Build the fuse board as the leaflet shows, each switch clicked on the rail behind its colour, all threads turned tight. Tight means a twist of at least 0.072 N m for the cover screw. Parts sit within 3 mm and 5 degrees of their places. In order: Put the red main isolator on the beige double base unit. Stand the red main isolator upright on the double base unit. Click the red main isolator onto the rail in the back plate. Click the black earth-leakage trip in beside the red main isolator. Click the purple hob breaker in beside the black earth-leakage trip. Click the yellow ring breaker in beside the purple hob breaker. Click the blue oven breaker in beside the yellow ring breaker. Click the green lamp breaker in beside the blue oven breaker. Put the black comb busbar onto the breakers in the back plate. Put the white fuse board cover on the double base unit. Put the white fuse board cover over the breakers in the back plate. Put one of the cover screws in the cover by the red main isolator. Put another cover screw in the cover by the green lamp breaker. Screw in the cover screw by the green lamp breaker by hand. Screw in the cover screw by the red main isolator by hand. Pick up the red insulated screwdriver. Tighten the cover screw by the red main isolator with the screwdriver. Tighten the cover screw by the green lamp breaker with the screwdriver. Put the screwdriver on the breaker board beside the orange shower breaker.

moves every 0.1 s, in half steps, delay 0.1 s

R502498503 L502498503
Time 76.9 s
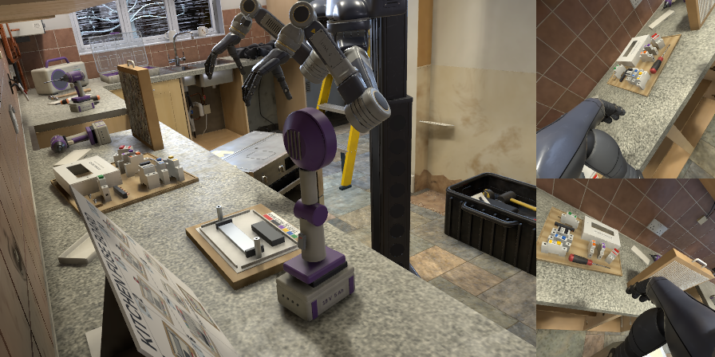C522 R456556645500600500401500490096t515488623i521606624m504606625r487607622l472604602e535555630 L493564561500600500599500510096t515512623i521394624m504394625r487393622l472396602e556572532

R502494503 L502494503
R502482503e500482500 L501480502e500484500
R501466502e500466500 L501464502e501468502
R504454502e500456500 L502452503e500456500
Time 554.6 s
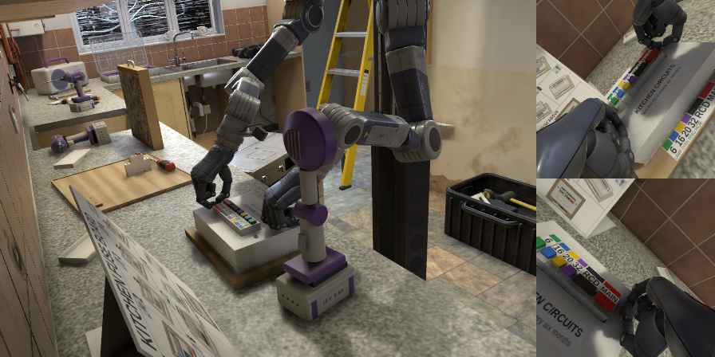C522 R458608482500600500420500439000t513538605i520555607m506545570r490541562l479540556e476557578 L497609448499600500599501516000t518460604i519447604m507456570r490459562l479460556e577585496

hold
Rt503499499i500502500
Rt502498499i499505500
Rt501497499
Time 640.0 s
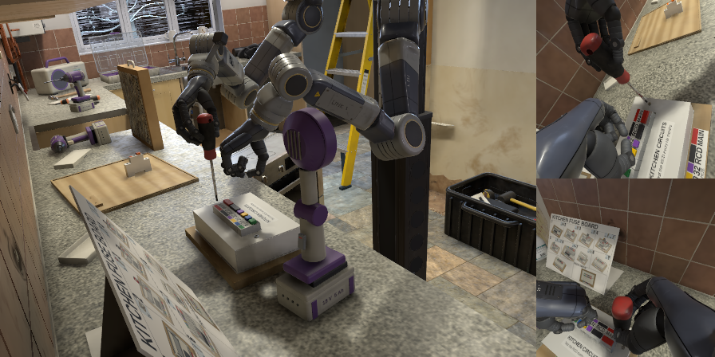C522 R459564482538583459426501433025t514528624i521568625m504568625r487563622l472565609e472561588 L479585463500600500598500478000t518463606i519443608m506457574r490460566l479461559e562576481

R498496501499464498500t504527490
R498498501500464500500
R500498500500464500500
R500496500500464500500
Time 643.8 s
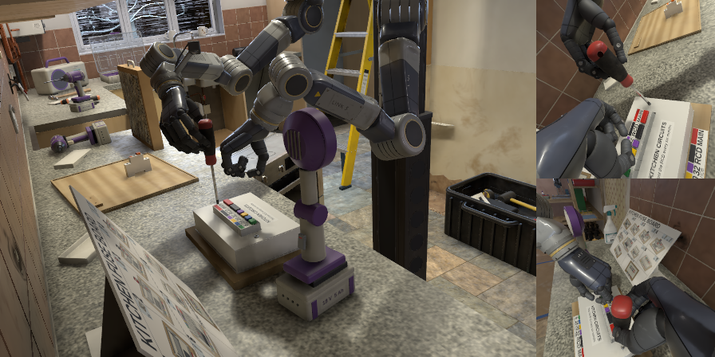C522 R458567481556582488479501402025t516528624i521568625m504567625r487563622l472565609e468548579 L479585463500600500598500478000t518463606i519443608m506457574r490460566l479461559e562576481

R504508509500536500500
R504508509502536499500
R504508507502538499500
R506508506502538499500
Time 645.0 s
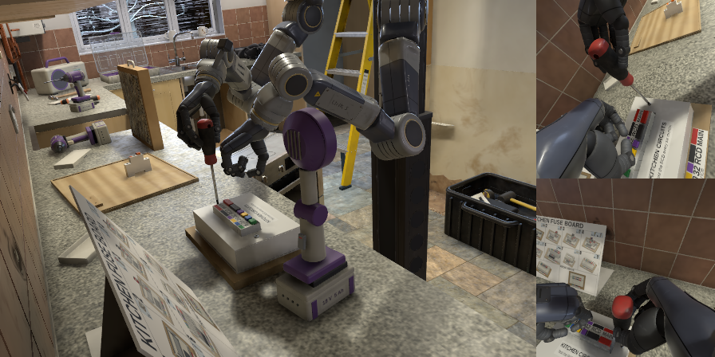C522 R459567483529583451414500450025t515528624i522568625m504568625r487563622l472565609e476565589 L479585463500600500598500478000t518463606i519443608m506457574r490460566l479461559e562576481

R507510503502538499500
R507510503502538499500
R505510504503538501500
R505510504503538501500
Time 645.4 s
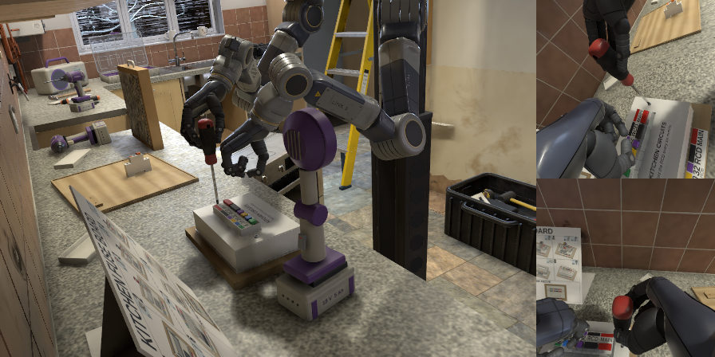C522 R459567483515582445403501475025t514528624i522568625m504568625r487563622l472565609e480567585 L479585463500600500598500478000t518463606i519443608m506457574r490460566l479461559e562576481

R506510501503540501500t505527491
R504510502502532499500
R502510503500516500500
hold
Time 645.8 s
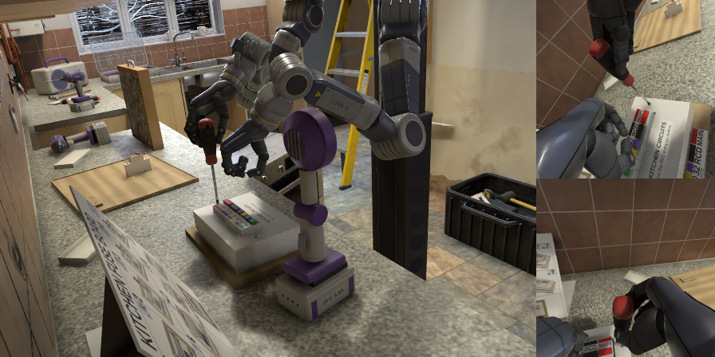C522 R460567482501583444400500499025t513528624i523568625m504568625r487563622l472565609e483565579 L479585463500600500598500478000t518463606i519443608m506457574r490460566l479461559e562576481

hold
R499504503502494499500 L522514524503488501500
R499496503502488499500t507527491 L547530543505476504500
R499488503503492501500 L555534552506472506500
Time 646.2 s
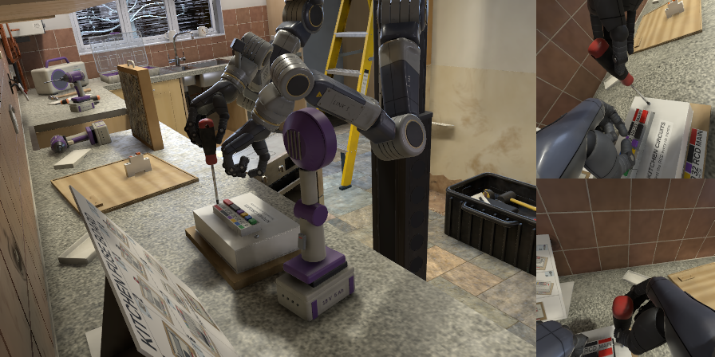C522 R460567482501582443400501500025t514528624i523568625m504568625r487563622l472565609e483566579 L481586465500600501598500482000t518463606i519443608m506457574r490460566l479461559e563578483

R500476504 L554532554506472506500
R502450503498500501500 L554532554506474506500
R502426503 L551528550506476506500
R502424506500496500500e477460479 L531518530504484502500
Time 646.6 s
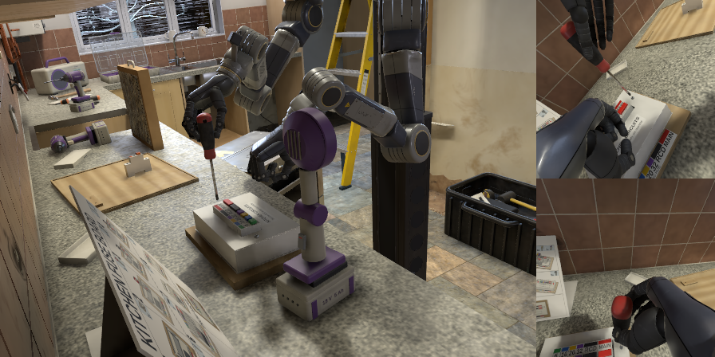C522 R459562482503583444400501496025t517527625i522568625m504567625r487563622l472565609e481563578 L492594476495600505600505503000t518463606i519443608m506457574r490460566l479461559e574588506

R497428509500490500500 L509506511
R487452520502474499500t502528490m501493498
R485476531502458499500
R484490539499452498500
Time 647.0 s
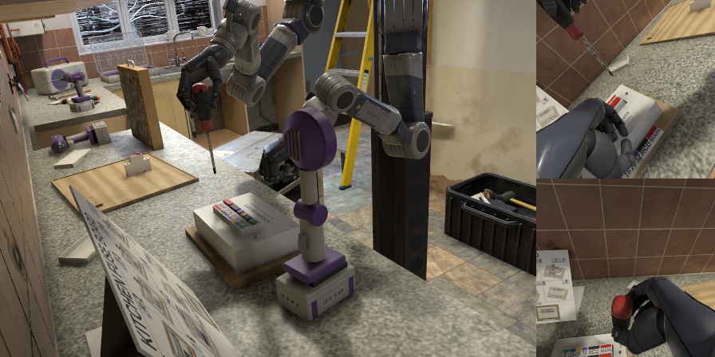C522 R459547484509583445401501486025t517527625i522568625m504567625r487563622l472565609e476557576 L496596479493600507599506511000t518463606i519443608m506457574r490460566l479461559e577589515

R487498539499450498500
R487500539502450499500
R486500538502450499500
R486502533500452500500
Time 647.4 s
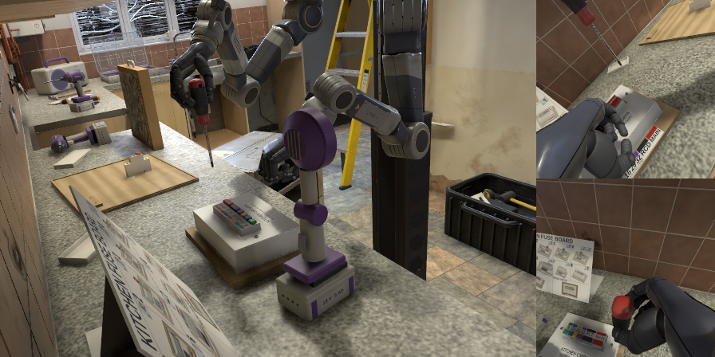C522 R456547491527583451411502454025t517527625i522568625m505567625r487563622l472565609e472559585 L496596480493600507599506510000t518463606i519443608m506457574r490460566l479461559e577589515

R486502533500452500500
R487500535502450499500e477482520
R488500534500454500500e478478514
R494498520500472500500
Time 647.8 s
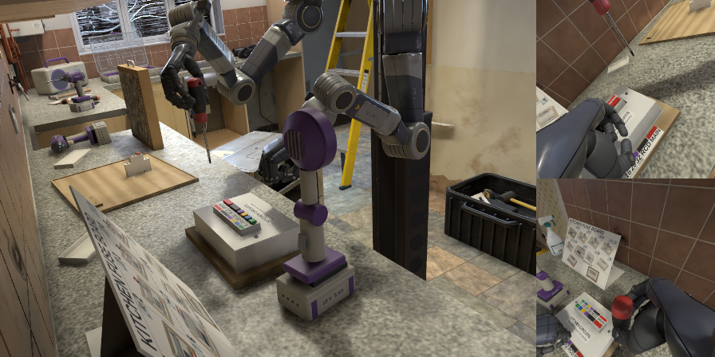C522 R453547500545583468438503422025t517527625i522568625m505567625r487563622l472565609e468557591 L496596480493600507599506510000t518463606i519443608m506457574r490460566l479461559e577589515

R500498507
R504500502
R504500502500500500500
hold
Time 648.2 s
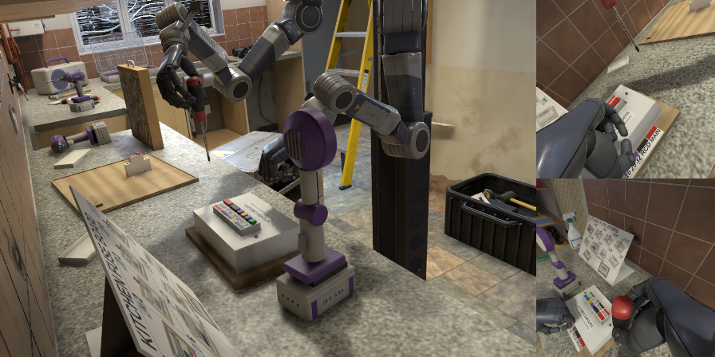C522 R452547503549583474448503415025t517527625i522568625m505567625r487563622l472565609e467556592 L496596480493600507599506510000t518463606i519443608m506457574r490460566l479461559e577589515

B500500501
R501498502t501528490 B501503510
B501509527
B502515544
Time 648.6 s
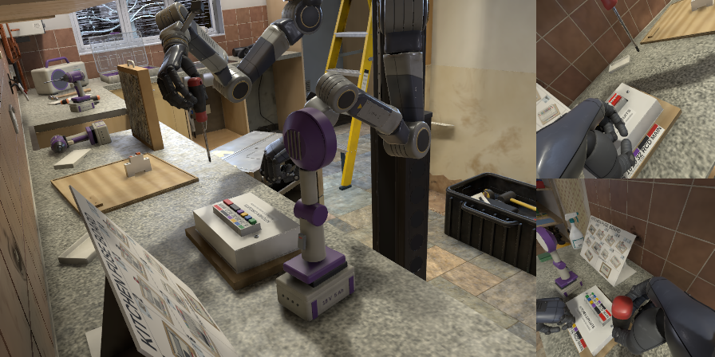C522 R454547500549583475450503413025t516527625i522568625m505567625r487563622l472565609e467556590 L498596478493600506599506512000t518463606i519443608m506457574r490460566l479461559e577589515

B503518555
B503520559
B502519556
B502515546
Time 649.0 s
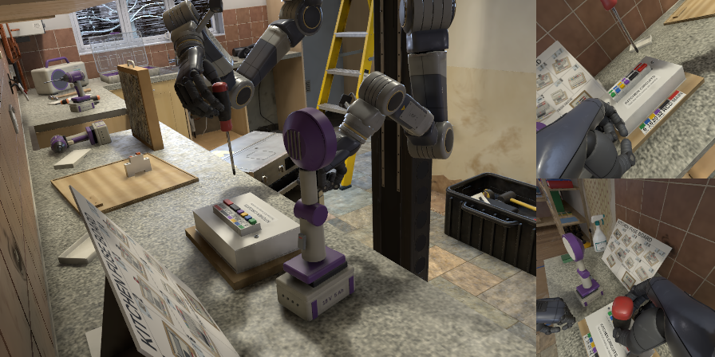C522 R470547477552583482463503407025t515527624i522568625m505567625r487563622l472565609e469556567 L516597461492600505596506527000t518463606i519443608m506457574r490460566l479461559e590589510

B501509530
B500503512
hold
hold
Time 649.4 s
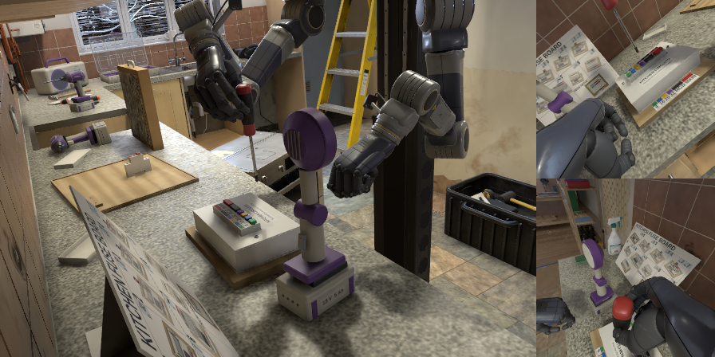C522 R482547464554584488473503404025t515527624i522568625m505567625r487563622l472565609e472556553 L530596453491600505593506536000t518463606i519443608m506457574r490460566l479461559e598589509

hold
Rt504528490i498481493m500492497
hold
hold
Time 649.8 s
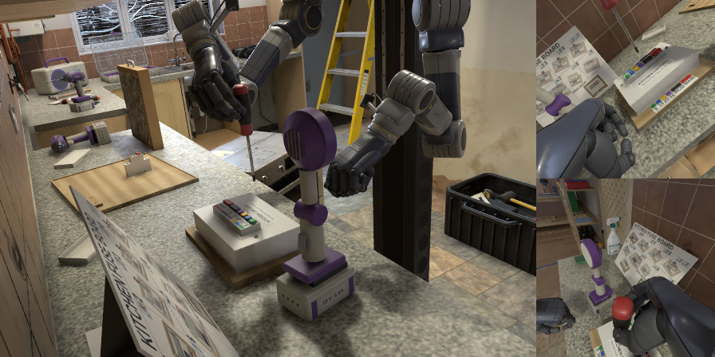C522 R481547464554583487472503404025t516527624i521568625m504567625r487563622l472565609e472556553 L529596453492600505593506536000t518463606i519443608m506457574r490460566l479461559e598589509

hold
hold
hold
R501508457 L501508457
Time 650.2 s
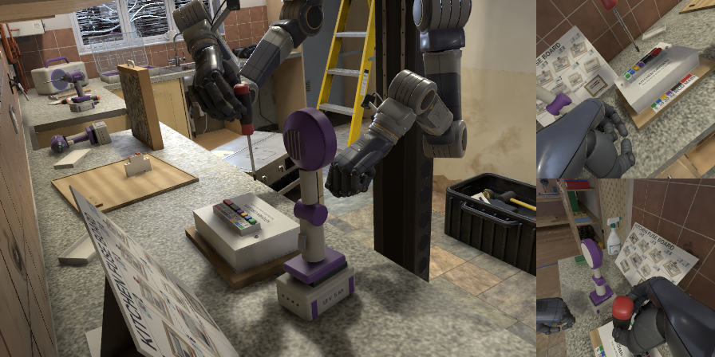C522 R481547464554583487472503404025t516527625i521568625m504567625r487563622l472565609e472556553 L530596453492600505593506536000t518463606i519443608m506457574r490460566l479461559e598589509

R502518411 L502518411
R504524392498498501500 L503520391499500503500
R504522400 L502518399
R503512441 L503510441
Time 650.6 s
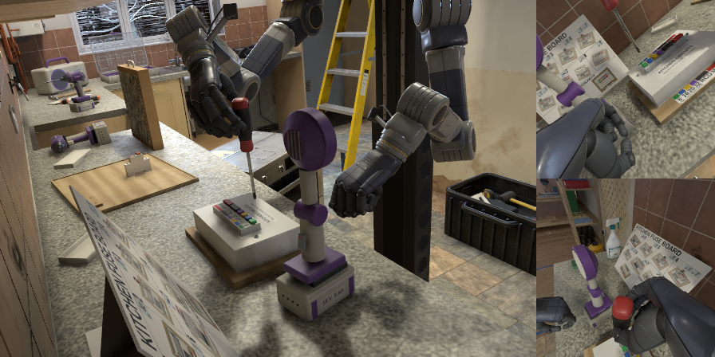C522 R481551449554583488473503404025t516527625i521568625m504567625r487563622l472565609e475549545 L529600437491600505593506536000t518463606i519443608m506457574r490460566l479461559e598587496

L501500487
Rt502528490
hold
hold
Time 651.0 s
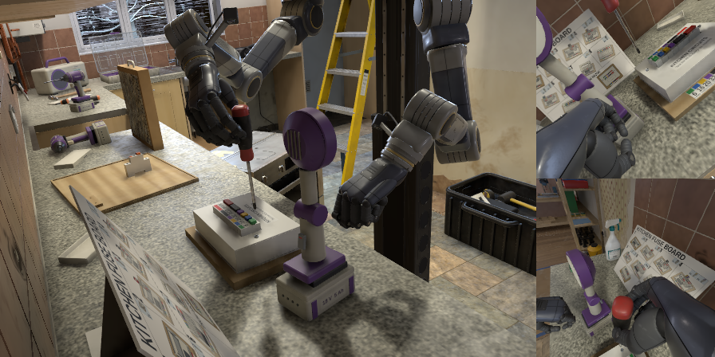C522 R481552441554583487473502404025t516527625i521568625m504567625r487563622l472565609e476546540 L529601430491599504593507536000t518463606i519443608m506457574r490460566l479461559e598586491

hold
R502500496 L501502497
R502500496
L499500503
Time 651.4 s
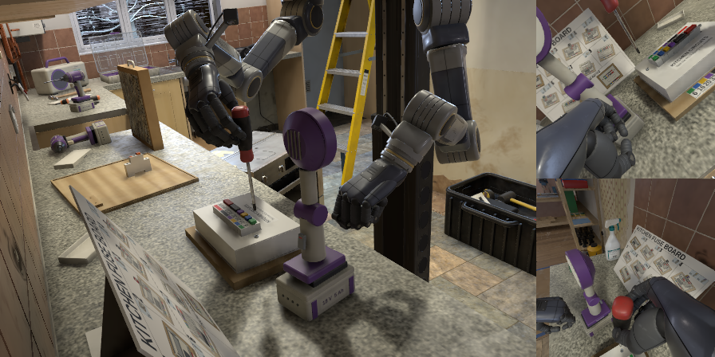C522 R481553440554583487473503404025t516527625i521568625m504567625r487563622l472565609e477546540 L529601429491599504593507536000t518463606i519443608m506457574r490460566l479461559e598586491

hold
R500498504
hold
hold
R501506502 L501498502
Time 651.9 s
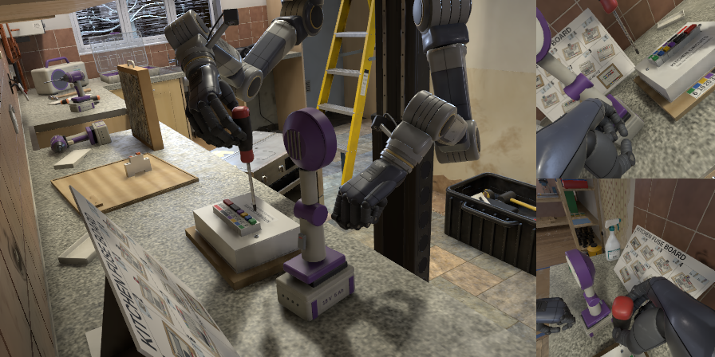C522 R482553440554583487473502404025t516527625i521568625m504567625r487563622l472565609e477546540 L529602429491599504593507536000t518463606i519443608m506457574r490460566l479461559e598586491

R499516503
R500522504
R499524506
R499524506
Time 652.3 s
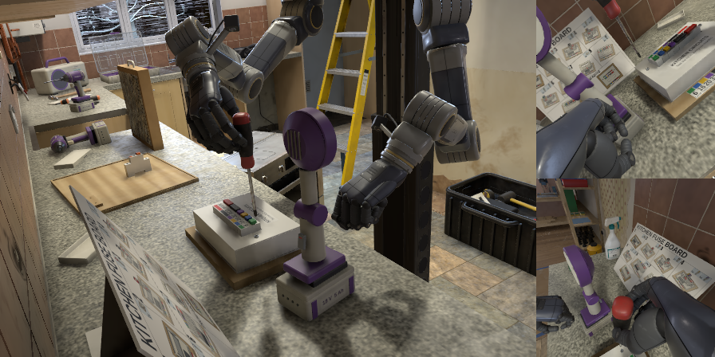C522 R482556440554583487473503404025t516527625i521568625m504567625r487563622l472565609e477547541 L529602429491599504593507536000t518463606i519443608m506457574r490460566l479461559e598586491

R499524503t501528490
R499522503
R500520504
R500512504
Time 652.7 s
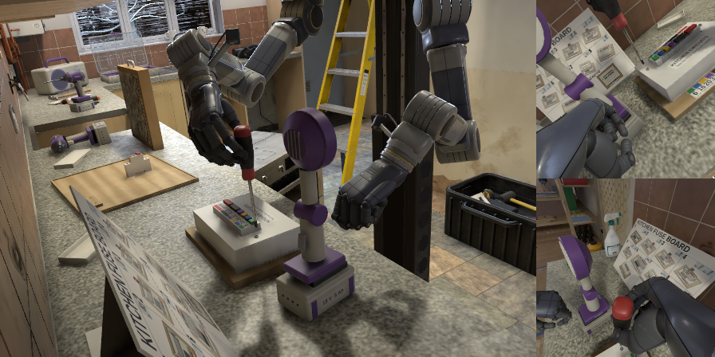C522 R481562440554583487473502404025t515527624i521568625m504567625r487563622l472565609e478550542 L529601429491599504593507536000t518463606i519443608m506457574r490460566l479461559e598586491

hold
hold
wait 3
R500496507
hold
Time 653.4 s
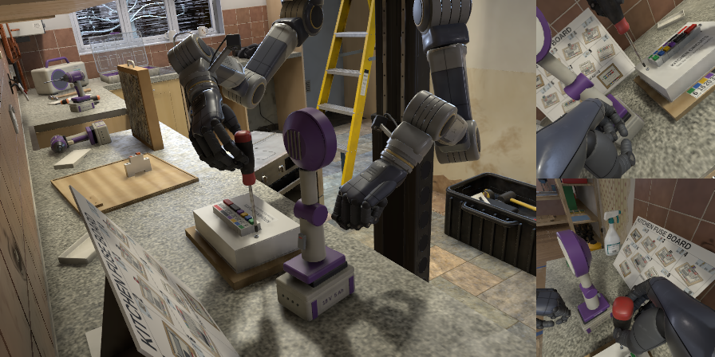C522 R481564440554583487473503404025t514527624i521568625m504567625r487563622l472565609e479551542 L529602429491599504593507536000t518463606i519443608m506457574r490460566l479461559e598586491

hold
hold
R500506504
R500514504
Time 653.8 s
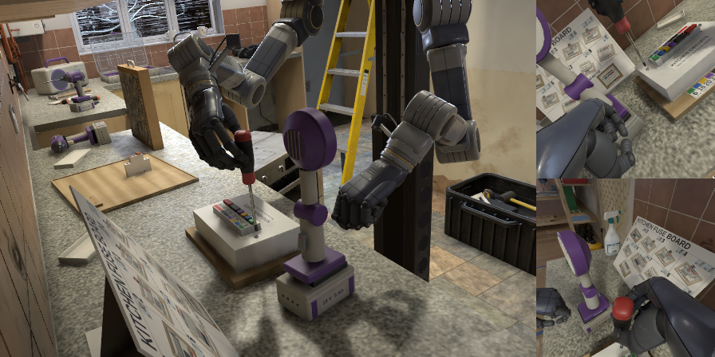C522 R481564440554583487473502404025t514527624i521568625m504567625r487563622l472565609e478551542 L529601429491599504593507536000t518463606i519443608m506457574r490460566l479461559e598586491

R499512506
R500506504
R500504504
R502506503t504528490m501491497
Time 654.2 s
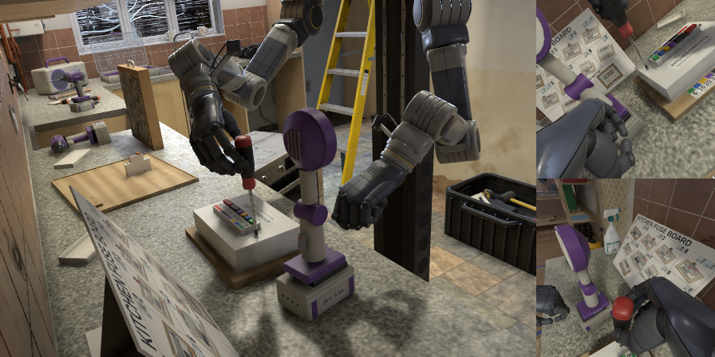C522 R481566441554583487473502404025t514527624i521568625m504567625r487563622l472565609e479552543 L529602429491599504593507536000t518463606i519443608m506457574r490460566l479461559e598586491

R500506504
R500506504
hold
hold
hold
